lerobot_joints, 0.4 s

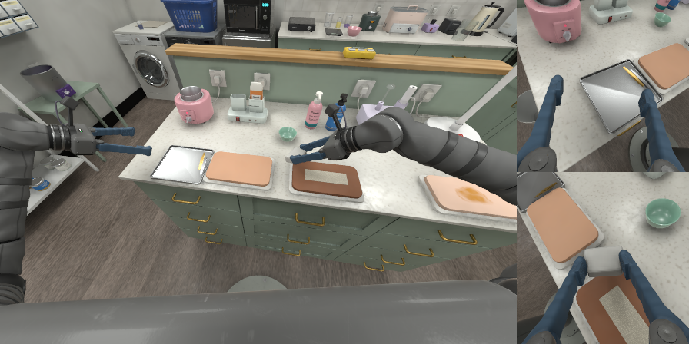R joints 62 67 -66 129 -122 60 -5, 501 -165 106, 43 55 -72, 77 -64 -2, 53. L joints 15 50 12 104 -120 95 -64, 556 382 137, 56 -60 -58, -73 -68 0, 124. Camera 95 -3 530, 62 -3 -79, -4 -100 0
{"right_j1.pos": 62.2, "right_j2.pos": 67.3, "right_j3.pos": -65.5, "right_j4.pos": 128.6, "right_j5.pos": -121.5, "right_j6.pos": 60.3, "right_j7.pos": -5.5, "right_grip.pos": 43, "left_j1.pos": 14.9, "left_j2.pos": 50.5, "left_j3.pos": 12.1, "left_j4.pos": 104.4, "left_j5.pos": -120.3, "left_j6.pos": 94.9, "left_j7.pos": -63.9, "left_grip.pos": 100}

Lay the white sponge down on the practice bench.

{"right_j1.pos": 50.1, "right_j2.pos": 89.9, "right_j3.pos": -63.2, "right_j4.pos": 134.4, "right_j5.pos": -123.3, "right_j6.pos": 36.3, "right_j7.pos": 10.5, "right_grip.pos": 43, "left_j1.pos": 14.9, "left_j2.pos": 50.5, "left_j3.pos": 12.1, "left_j4.pos": 104.4, "left_j5.pos": -120.3, "left_j6.pos": 94.9, "left_j7.pos": -63.9, "left_grip.pos": 100}
